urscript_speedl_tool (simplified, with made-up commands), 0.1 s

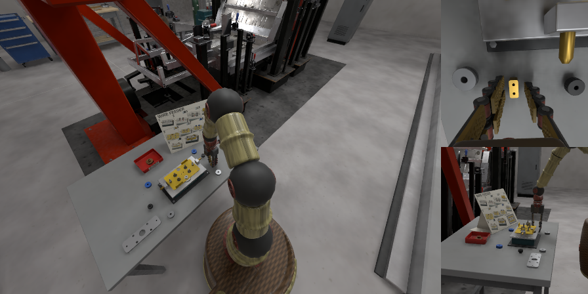R -57 895 593, 0 100 0, -71 0 71, 33. Base. Camera 924, 0 77 63, 100 0 0

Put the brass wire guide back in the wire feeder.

speedl(in_tool([0.004, -0.001, 0.012, 0.00, 0.00, 0.00]), a=5)
rq_move(191)
set_base([0.000, 0.000, 0.00])
